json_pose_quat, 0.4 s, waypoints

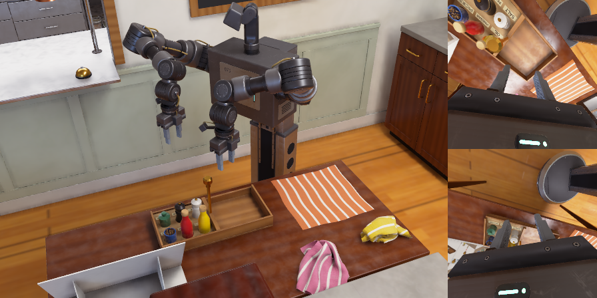R 473 -63 267, 0 0 -100, -100 0 0, 50. L 473 212 267, -1 -1 -100, -100 0 1, 50. Base. Camera 1466 1123 1272, -60 -56 -57, -66 75 -4
{"right": {"position": [0.473, -0.063, 0.267], "rotation": [0.000, 0.709, -0.706, 0.001], "gripper": 0.050}, "left": {"position": [0.473, 0.212, 0.267], "rotation": [0.004, 0.707, -0.707, 0.000], "gripper": 0.050}, "base": [0.000, 0.000, 0.000]}

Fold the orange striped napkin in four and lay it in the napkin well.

{"right": {"position": [0.473, -0.062, 0.267]}, "base": [-0.008, -0.001, 0.238]}
